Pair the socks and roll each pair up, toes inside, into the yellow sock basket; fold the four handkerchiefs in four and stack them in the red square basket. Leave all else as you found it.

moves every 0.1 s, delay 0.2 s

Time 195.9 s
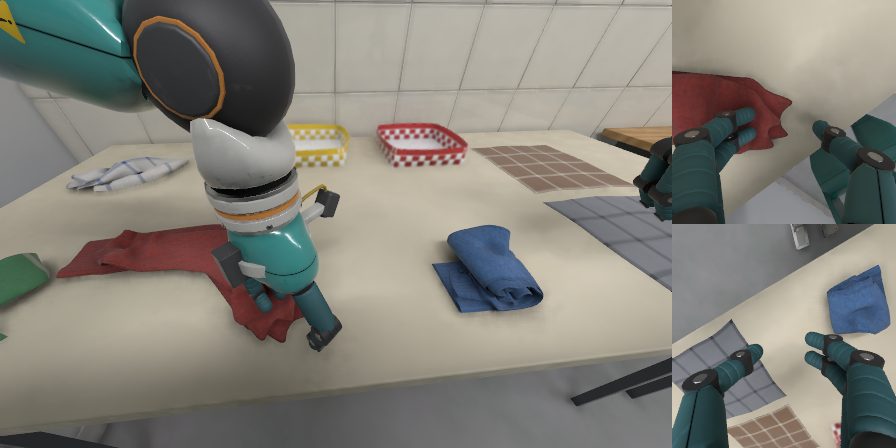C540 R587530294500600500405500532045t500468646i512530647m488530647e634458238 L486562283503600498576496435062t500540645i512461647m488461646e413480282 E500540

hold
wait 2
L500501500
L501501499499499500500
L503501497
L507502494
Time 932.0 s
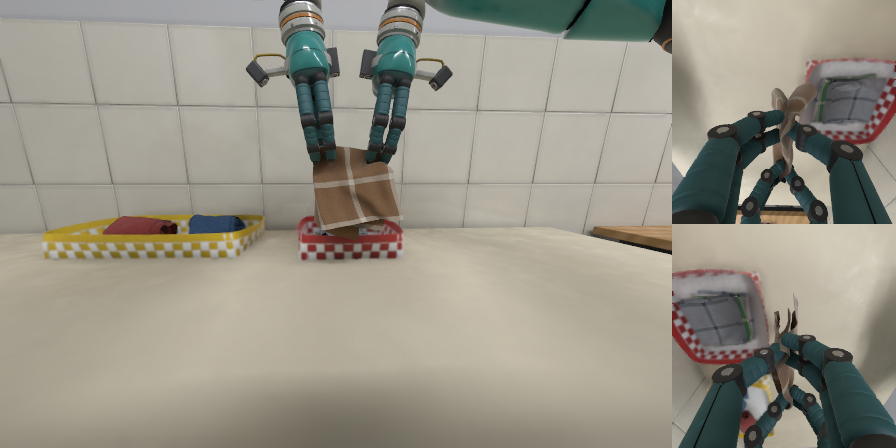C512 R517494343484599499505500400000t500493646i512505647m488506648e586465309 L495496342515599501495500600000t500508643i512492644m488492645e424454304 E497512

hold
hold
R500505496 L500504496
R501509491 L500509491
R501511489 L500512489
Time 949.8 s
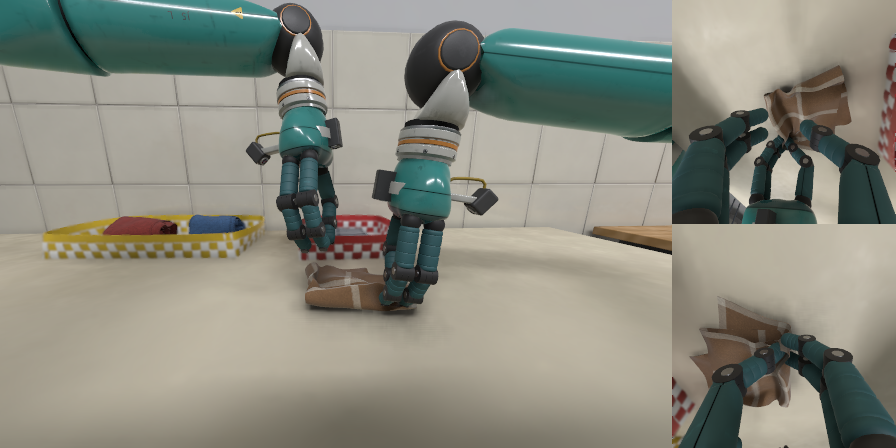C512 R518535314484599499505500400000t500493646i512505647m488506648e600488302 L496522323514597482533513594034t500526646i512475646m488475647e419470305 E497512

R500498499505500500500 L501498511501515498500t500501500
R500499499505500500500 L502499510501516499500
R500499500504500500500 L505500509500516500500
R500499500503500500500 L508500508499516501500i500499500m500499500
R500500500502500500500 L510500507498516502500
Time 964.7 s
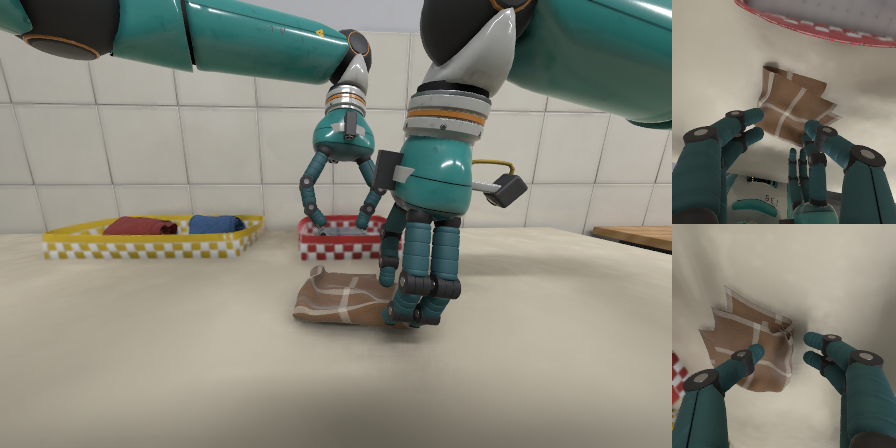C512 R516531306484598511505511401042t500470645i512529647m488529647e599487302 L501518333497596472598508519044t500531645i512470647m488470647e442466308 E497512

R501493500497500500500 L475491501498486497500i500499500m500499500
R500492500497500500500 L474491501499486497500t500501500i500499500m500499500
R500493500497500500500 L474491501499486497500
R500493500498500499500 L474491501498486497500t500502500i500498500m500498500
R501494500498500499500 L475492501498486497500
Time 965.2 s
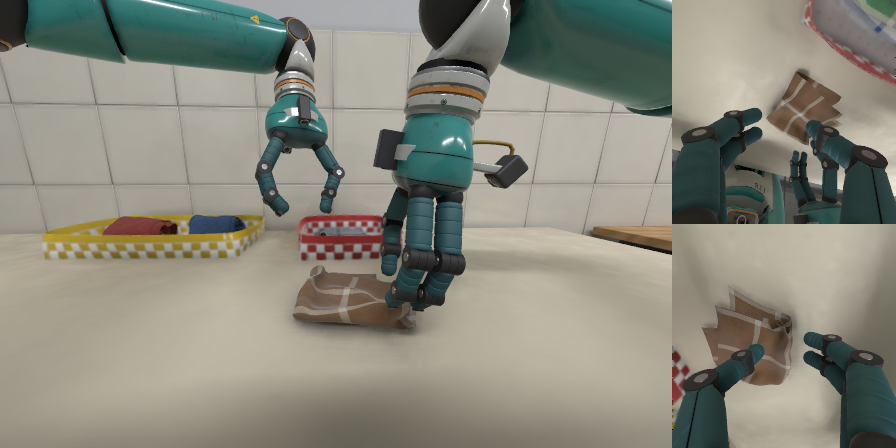C512 R517527306484599505505506400042t500470645i512529647m488529647e599485303 L487513333510595471590503544047t500533645i512468647m488468647e424466306 E497512

R501495500498500500500 L476492500498486497500
L477493500498486497500
L478494499499486498500t500501500i500499500m500499500
L479495499499486498500
L480495498498486498500t500502500i500498500m500498500
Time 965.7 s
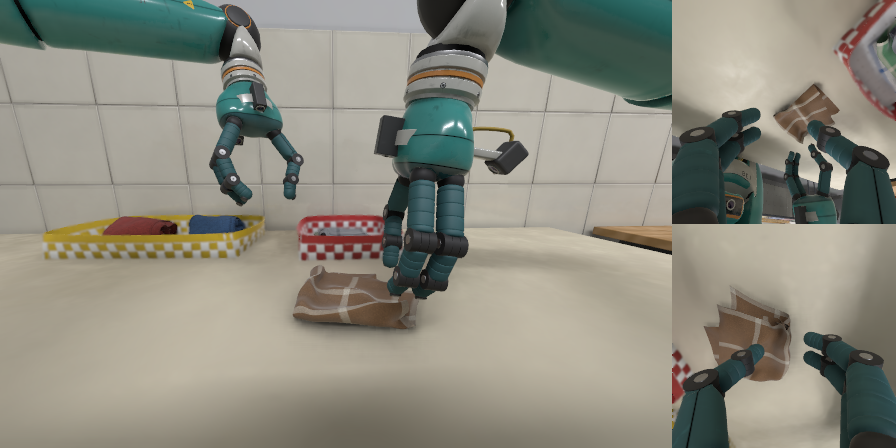C512 R517525306484599503505503400042t500470645i512529647m488529647e599483303 L475509334523593473575500566050t500534645i512467647m488467647e409465301 E497512

L480495498498486498500
L481495499498486498500
L481496498498487498500i500499500m500499500
L481496498499487498500t500501500i500499500m500499500
L481495498499486498500
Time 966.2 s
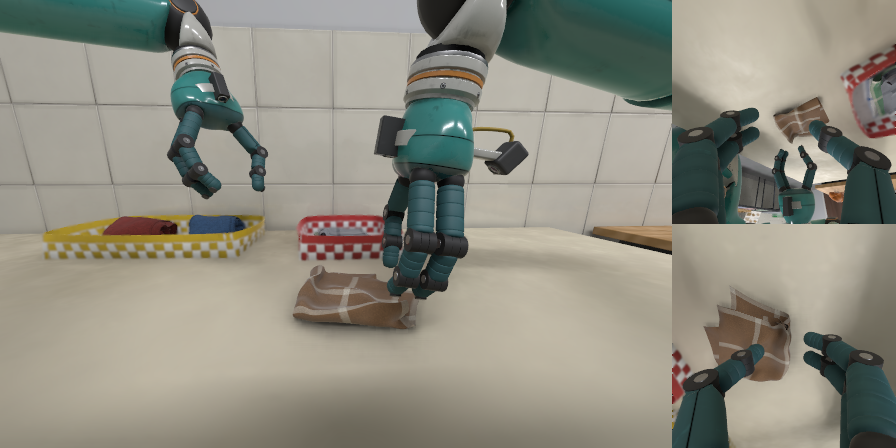C512 R517525306484599503505503400042t500470645i512529647m488529647e599483303 L464506333533592478556500583054t500536645i512465647m488465647e396464293 E497512

L482496499498487498500i500499500m500499500
L489498499498492499500
L496499500
R500500500
hold
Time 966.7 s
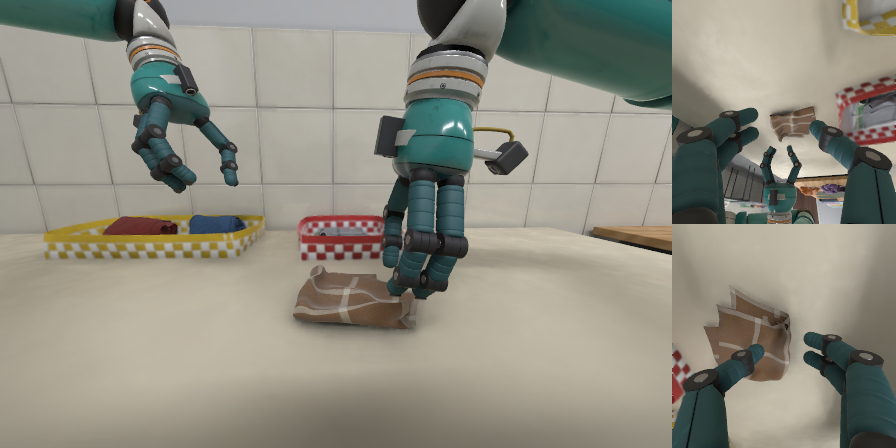C512 R517525306484599503505503400042t500470645i512529647m488529647e599483303 L456504332540590483538501593055t500537645i512465647m488465647e387464286 E497512

R499499500500501500500
R497497504499506498500
R494494509498511496500t500501500i500499500m500499500
R492493511498514495500
R493493511498515495500
R493492511498515495500
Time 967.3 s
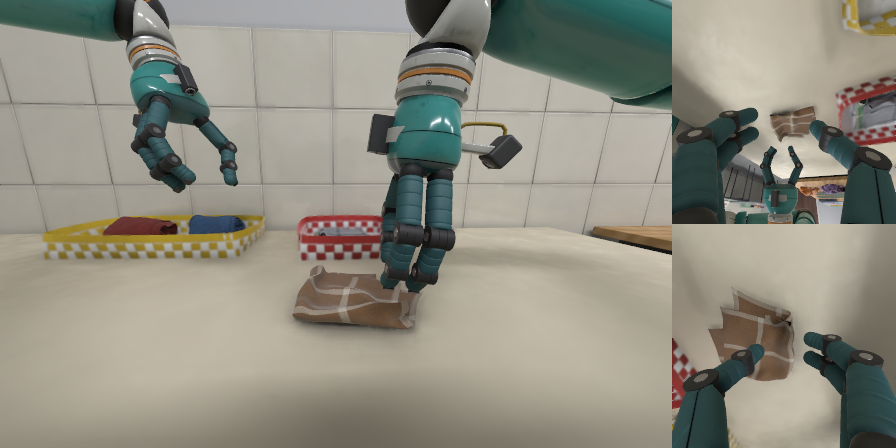C512 R516524308487599502496502400042t500470645i512529647m488529647e596482305 L456504332539590483538501592055t500537645i512464647m488464647e387464286 E497512

R493492510498514495500
R493493510499514495500e483484507
R493495511499515495500e485479506
R492496511497516496500e486485505
R492498510495516497500
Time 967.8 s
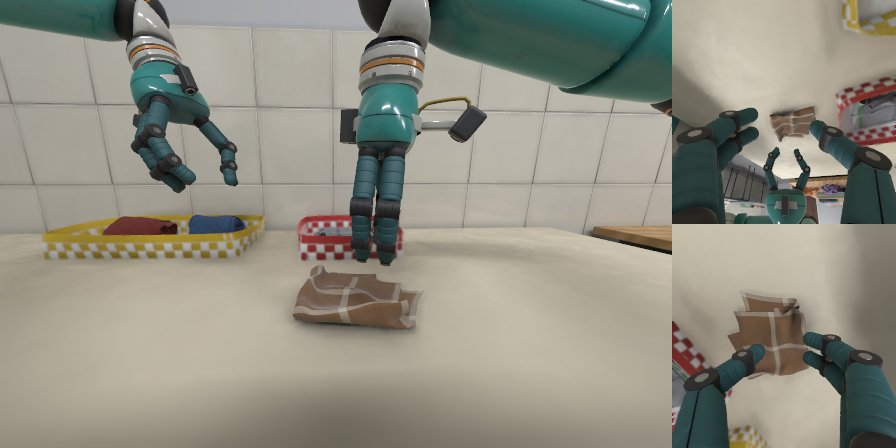C512 R512520314497600501470500405041t500471645i512528647m488528647e587477309 L456504332539590483538501592055t500537645i512464647m488464647e387463286 E497512

R492500510495516497500
R492501510495516497500
R491501511496517498500e488493503
R491501510496517498500i500499500m500499500e488488503
R492501510495516498500t500501500e487491503 Le500497498
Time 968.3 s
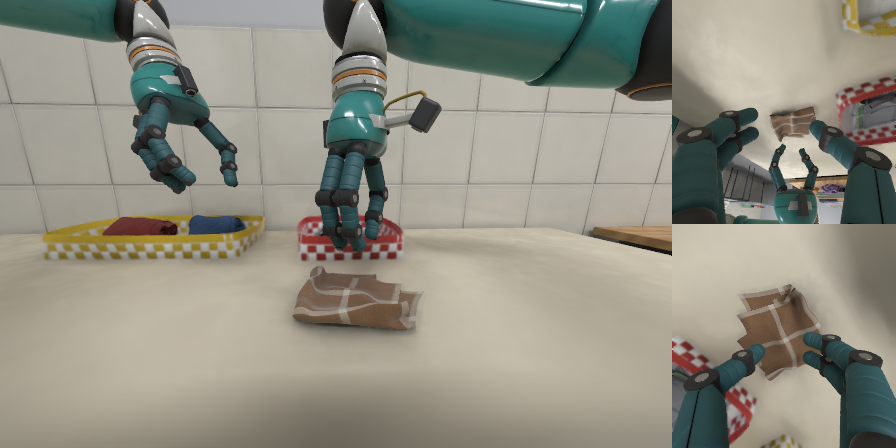C512 R508519319503600492443495418040t500471645i512528647m488528647e579474312 L456504332539590483538501592055t500537645i512464647m488464647e387464286 E497512

R492501510495516497500
R492500511496517497500
R492501510495517498500
R492501510495516498500
R492501510495516498500
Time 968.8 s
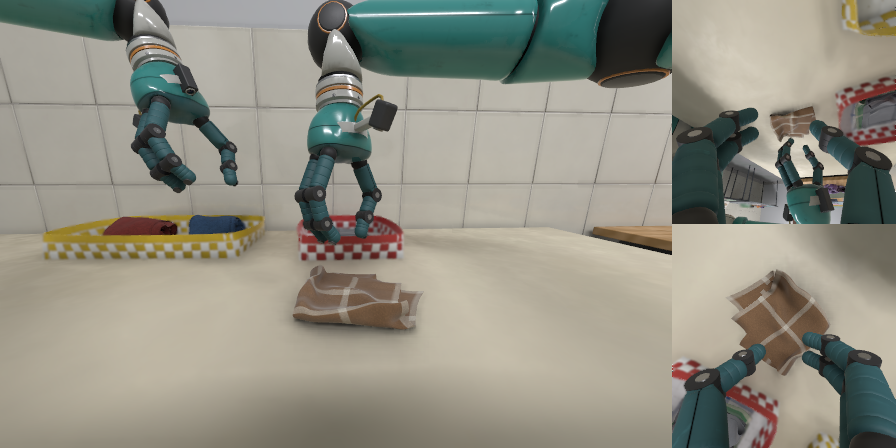C512 R503519324504598483420493440039t500471645i512527647m488527647e572471313 L456504332539590483538501592055t500537645i512464647m488464647e387463286 E497512

R492501510496516497500
R492501510496516497500t500501500i500499500m500499500
R493503510495517498500
R493504509495517498500
R494507507496515499500
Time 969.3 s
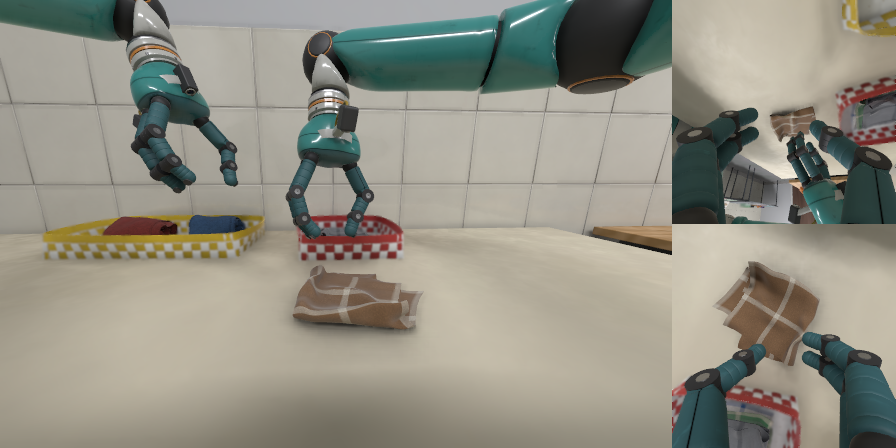C512 R499519330501596473406492468039t500472645i512527647m488527647e565472314 L456504332539590483538501592055t500537645i512464647m488464647e387463286 E497512

R495509506497513500500
R496511506497512501500
R496512505497512501500e501504500
R497512504498512501500e503505500
R497512503498511501500
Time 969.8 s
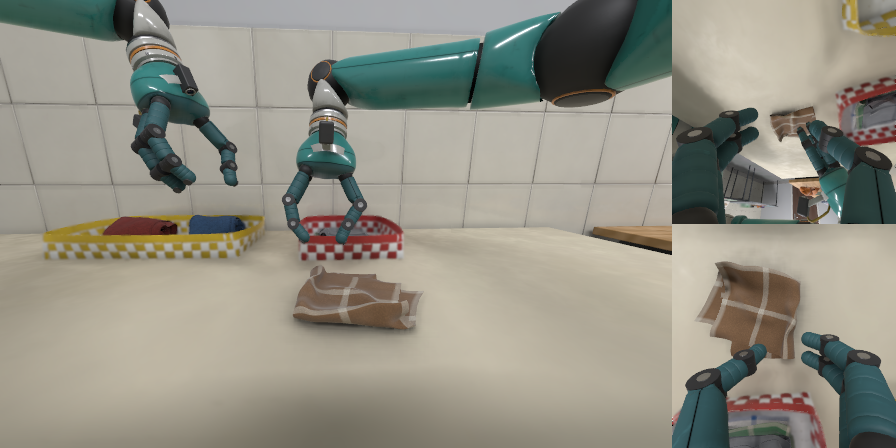C512 R496523334494594466400492495037t500472645i512527647m488527647e562475314 L456504332539590483538501592055t500537645i512464647m488464647e387463286 E497512

R498511502498507501500
R499511501
R499510501
R500510500
R500506500
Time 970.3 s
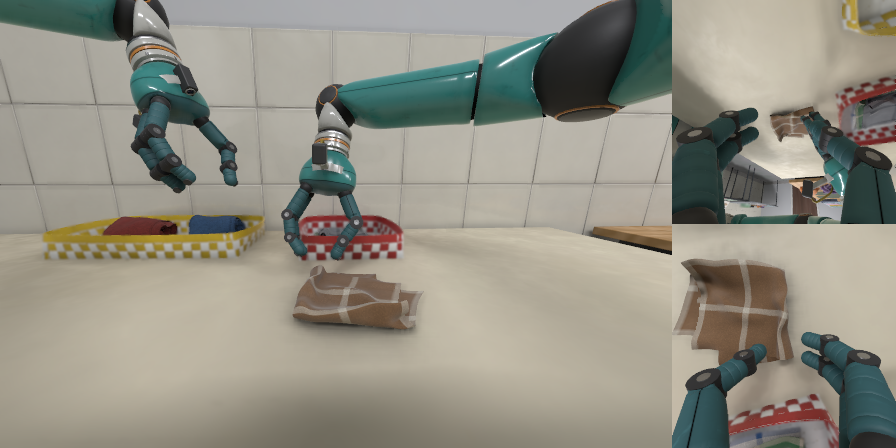C512 R494529335487592463401491511037t500472645i512527647m488527647e563479314 L456504332539590483538501592055t500537645i512464647m488464647e387463286 E497512

hold
hold
R501502500i500499500m500499500
R502505500
R502506501t500504499i500497499m500497499
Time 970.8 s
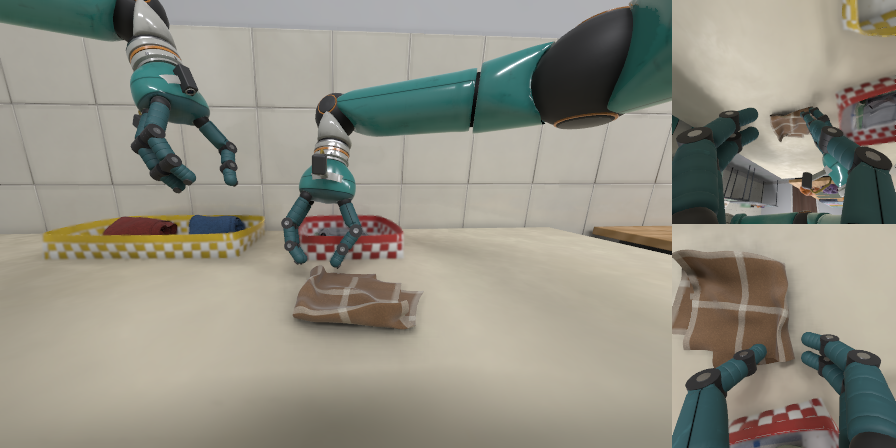C512 R494532335487592463401491511037t500472645i512527647m488527647e563480314 L456504332539590483538501592055t500537645i512464647m488464647e387463286 E497512

R501505501t500500501i500499500m500499500
R501504500t500504499i500497499m500497499
Rt500499500i500500501m500501500
Rm500501500
hold
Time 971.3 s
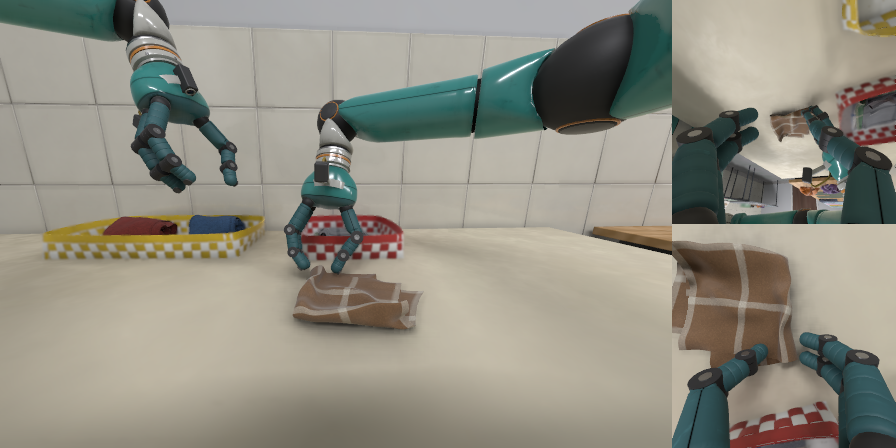C512 R495535335487592463401491511032t500475645i512524646m488524646e563481314 L456504332539590483538501592055t500537645i512464647m488464647e387463286 E497512

hold
R500501500
R500503500i500500499
R500504500
R500504500
R500504500
R500504500
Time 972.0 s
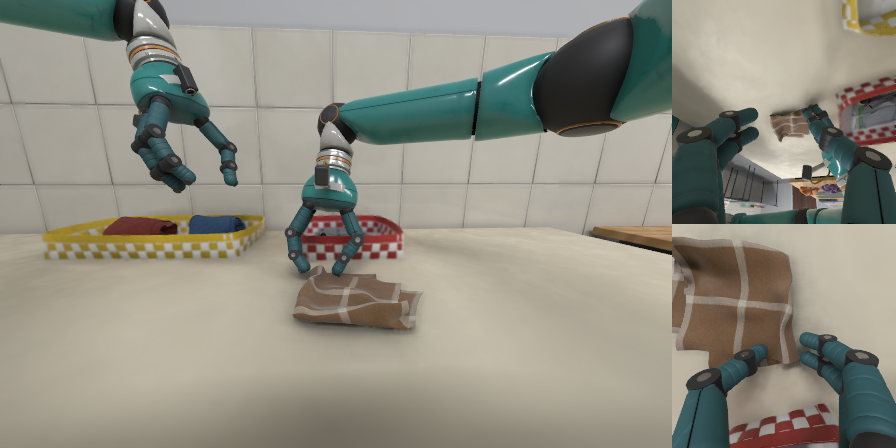C512 R495536335487592463401491511034t500474645i512525646m488525646e563482314 L456504332539590483538501592055t500537645i512464647m488464647e387463286 E497512

R500505500
R500500500t500500501
hold
hold
hold
hold
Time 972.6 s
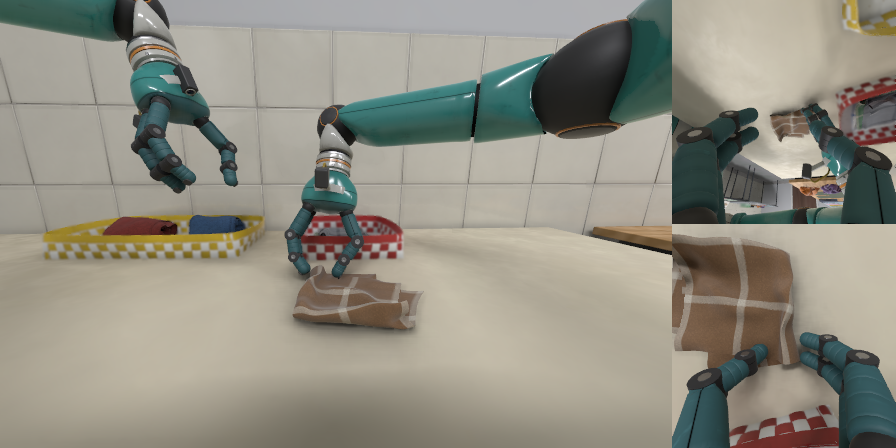C512 R495536335488592463401491511034t500474645i512525646m488525646e563482314 L456504332539590483538501592055t500537645i512464647m488464647e387463286 E497512

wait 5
R499501500t500502500m500499500
R498502500t500505499i500497500m500497500
R497501500t500501500i500501500m500501500
R497501500t500504499i500497500m500498500
Rt500507498i500494499m500495499
R498501500t500510497i500491498m500491498
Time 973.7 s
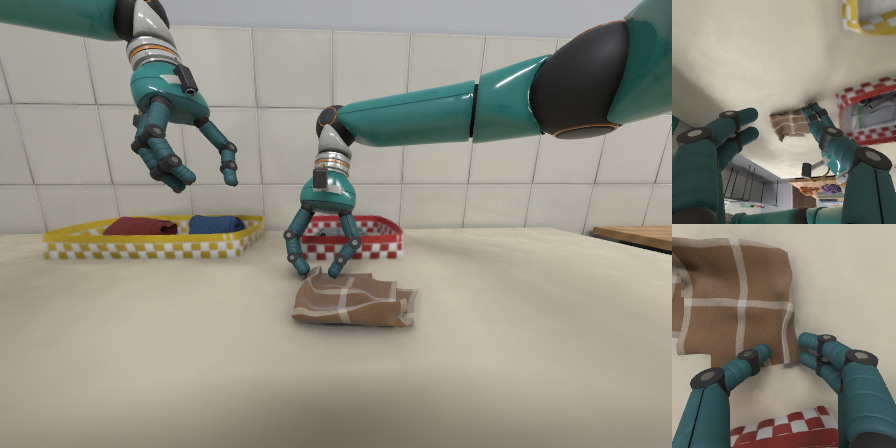C512 R494536335488592463401491511030t500477645i512524646m488524646e563483314 L456504332539590483538501592055t500537645i512464647m488464647e387463286 E497512

R497501500t500509497
R497500500t500507499i500494499m500494499
R497500500i500496499m500495499
R497501500t500503500i500496500
R497502500t500503500i500496500m500496500
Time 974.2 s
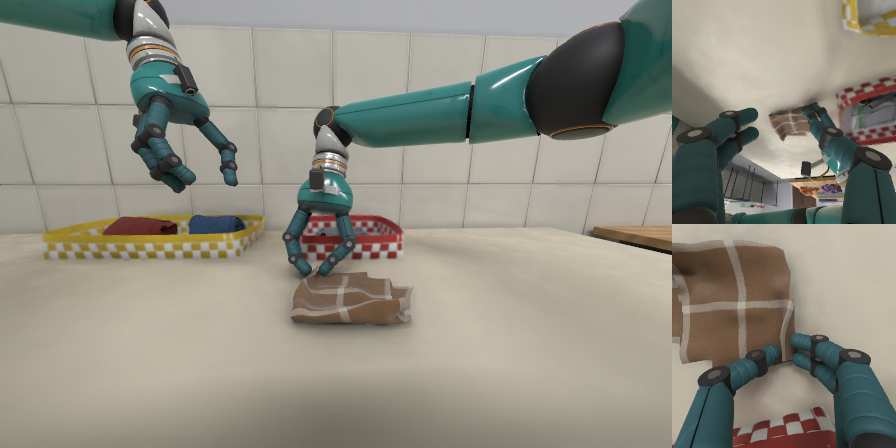C512 R493537335487592463401491511010t500488642i512515644m488515644e561483314 L456504332539590483538501592055t500537645i512464647m488464647e387463286 E497512

R498502499i500498500
R498502499t500501500m500499501
R498502500t500502500i500498500m500498501
Rt500503499i500497499m500498500
Rt500504499i500496499m500498500
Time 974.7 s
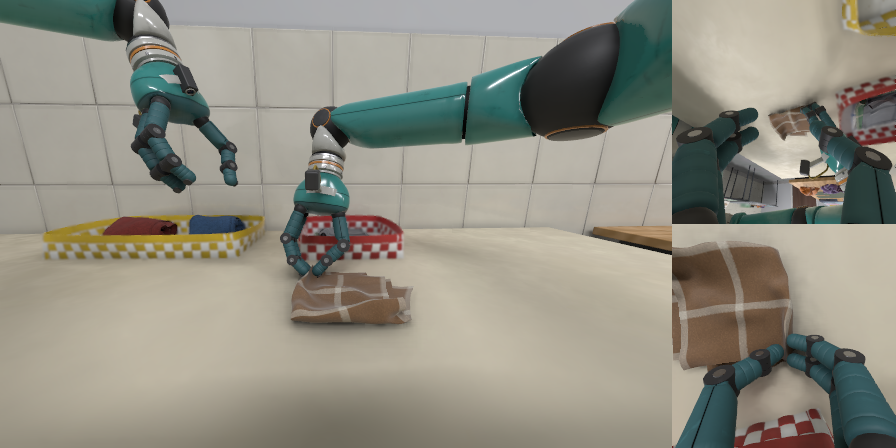C512 R492537335487592464401490511002t500491642i512511644m488510643e560483314 L456504332539590483538501592055t500537645i512464647m488464647e387463286 E497512

R500501500
Rt500503499i500497500m500498500
R500502500
Rt500503499m500498500
Ri500497499m500498500
hold
Rm500497500
R500498499501500500500
R501493498502500499500t500504499
R501489497503500499500t500502500i500498500m500498500
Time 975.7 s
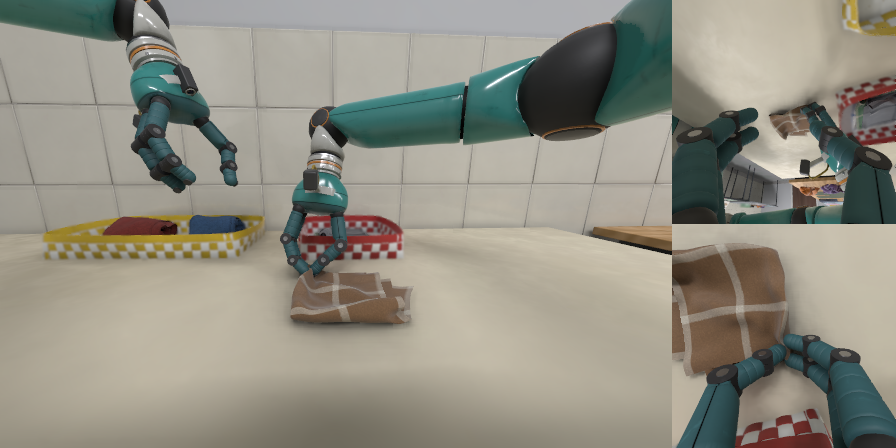C512 R491537335487592464401490510000t500494642i512508644m488508644e560483314 L456504332539590483538501592055t500537645i512464647m488464647e387463286 E497512

R501487497503500498500t500499501i500500501m500501501
R501486497503499498500i500501501
R501486497503499498500i500500501
R501486496504499498500
R502485494506499498500i500499500m500499500
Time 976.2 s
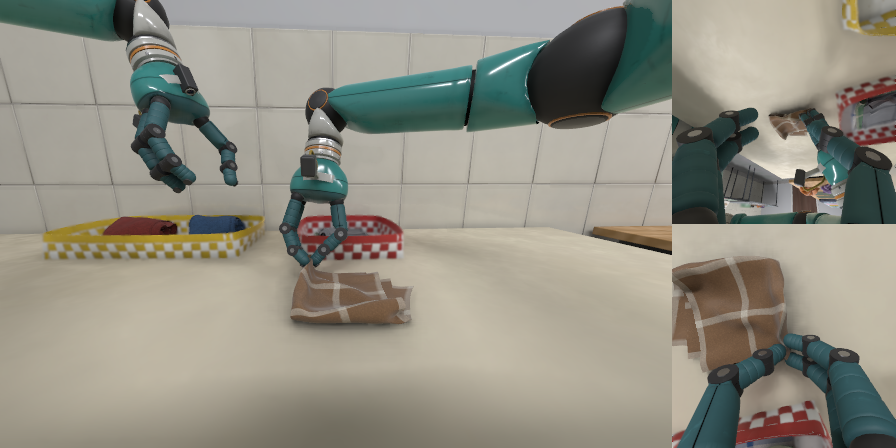C512 R492531334490594468401492510000t500493643i512508645m488508645e561479314 L456504332539590483538501592055t500537645i512464647m488464647e387463286 E497512

R502484493507499498500
R502483493508499498500t500501500
R502483493508499498500
R502483492508499498500
R503484493508499497500e505483499
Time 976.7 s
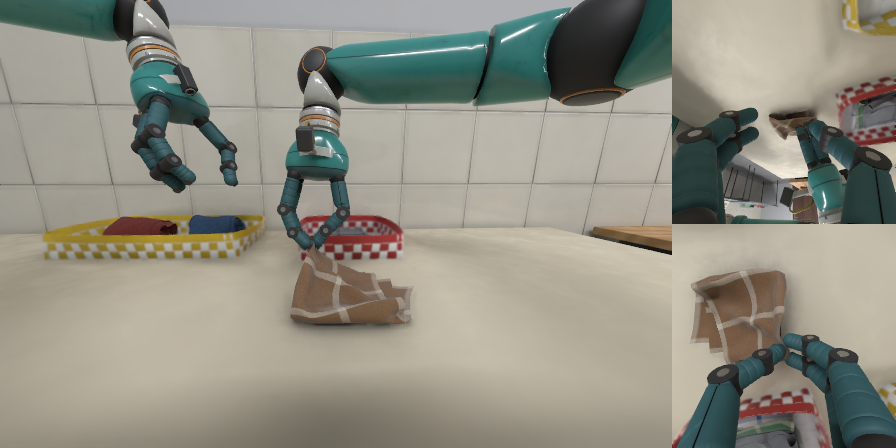C512 R493523331494598479400495507000t500493643i512508646m488508645e565474314 L456504332539590483538501592055t500537645i512464647m488464647e387463286 E497512

R503484493508499497500
R502484492508499498500t500501500
R503483492508499498500
R503483493508498498500
R503483494507496499500m500499500
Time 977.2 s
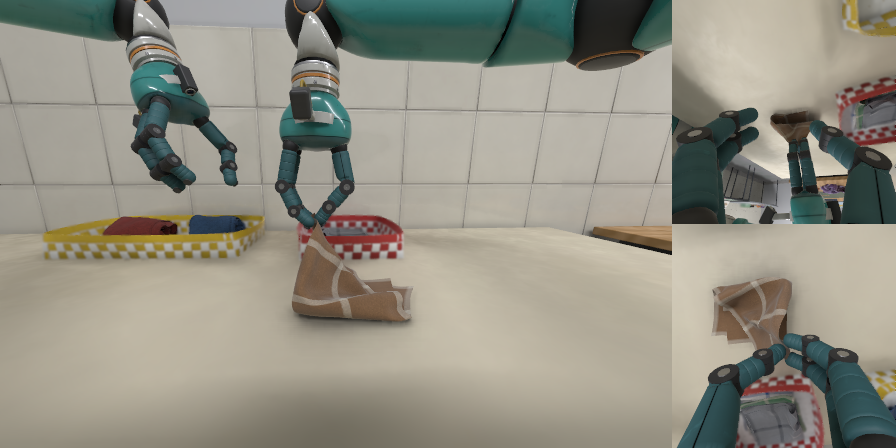C512 R494515327498600495400499505000t500494643i512508646m488508645e567466314 L456504332539590483538501592055t500537645i512464647m488464647e387463286 E497512

R504483494507494500500i500499500
R504484494508494501500
R504484494508494501500
R504483495507494501500
R504483494507494501500
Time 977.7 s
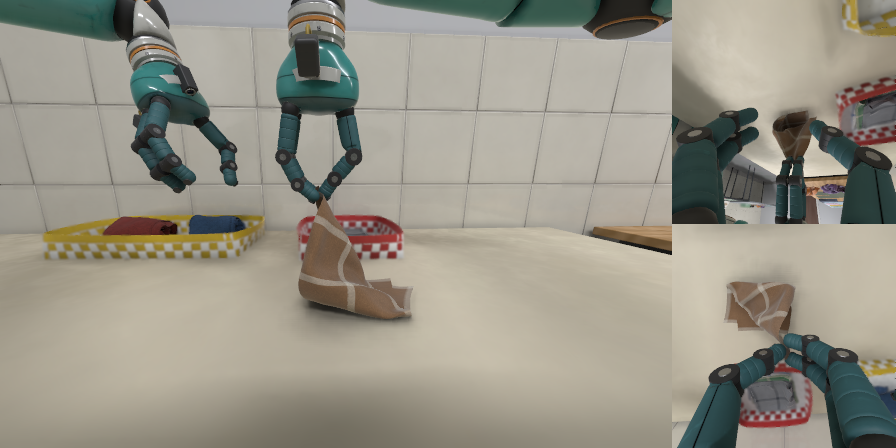C512 R496506324499600509400499497000t500494644i512508646m488508646e570459312 L456504332539590483538501592055t500537645i512464647m488464647e387463286 E497512

R505484494507495501500
R504484494508495501500
R504483495508494500500i500499499
R505484496507494500500e509487495
R505484496507494501500
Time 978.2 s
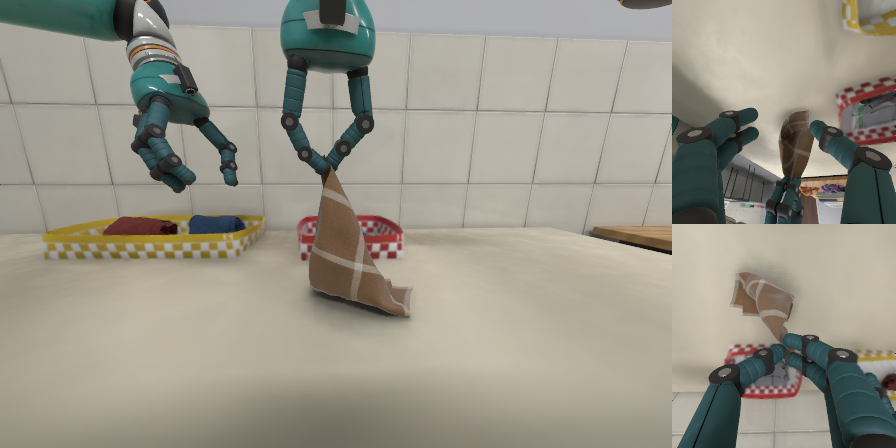C512 R499497321495597523401499487000t500494644i512508646m488508646e575454311 L456504332539590483538501592055t500537645i512464647m488464647e387463286 E497512

R505485497506493501500
R505485498504490501500i500499500
R506485500503487501500
R507486501502486501500
R507486501502487502500
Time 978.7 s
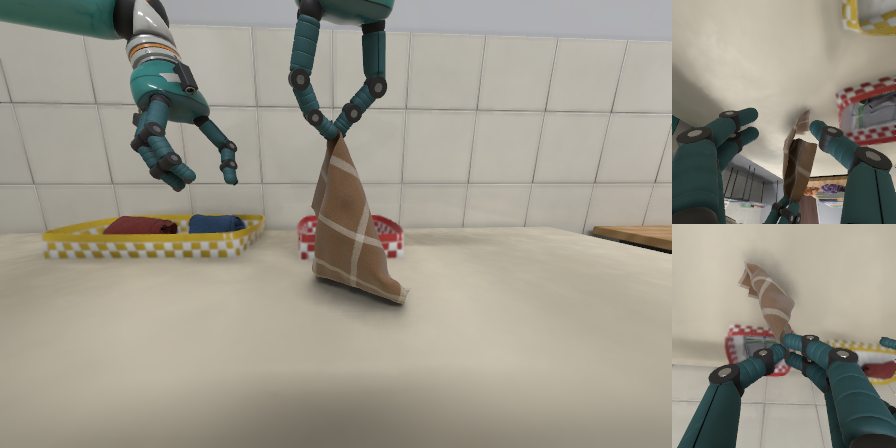C512 R498484315490594534404500473000t500494644i512507645m488508646e577444304 L454499328539590483538501592055t500537645i512464647m488464647e384458282 E497512

R506486501502487502500
R506486502502487502500
R506486502502487501500
R507487502502487501500
R507487502502487502500
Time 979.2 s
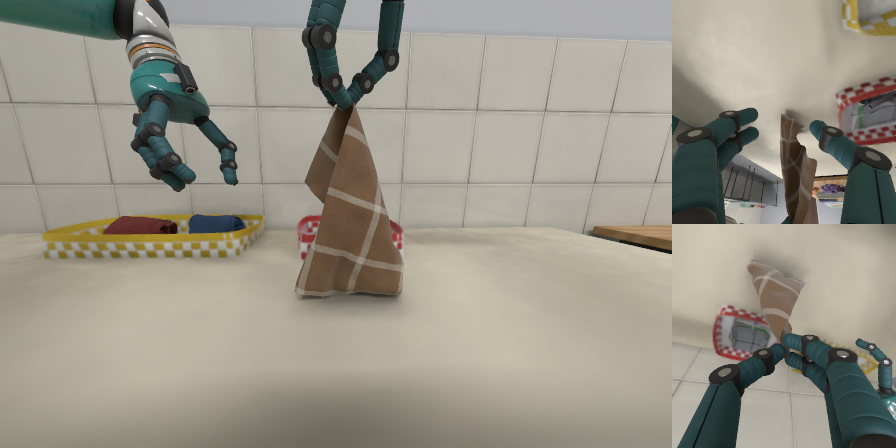C512 R502476316479592534414498450000t500494644i512507646m488508646e586444301 L454499328539590483538501592055t500537645i512464647m488464647e384458281 E497512

R507486502502487502500
R506486502503487501500
R506487502503487501500
R506488503502487502500t500501500
R507490503501487501500
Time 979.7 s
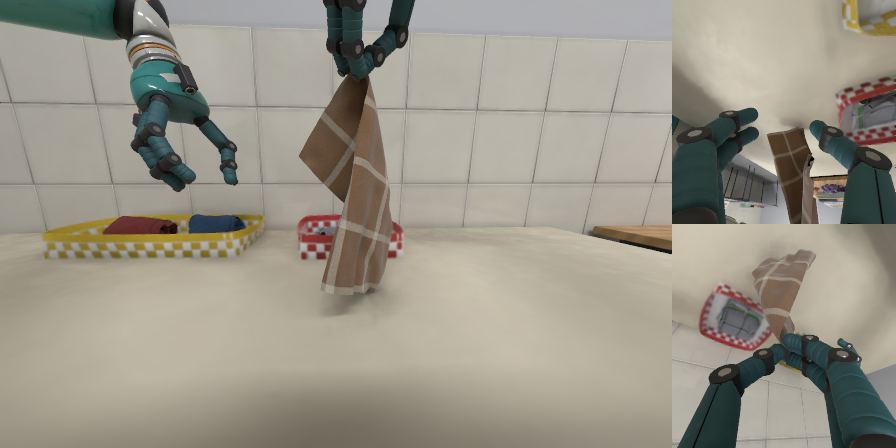C512 R505468316468590531429499430000t500494644i512507646m488508646e593444298 L454499328539590483538501592055t500537645i512464647m488464647e384458281 E497512

R506492503501487501500e509501495
R505494504500487500500m500498500
R505495504500486500500
R506496505500486500500t500502500
R506496505500487500500i500498499m500498499
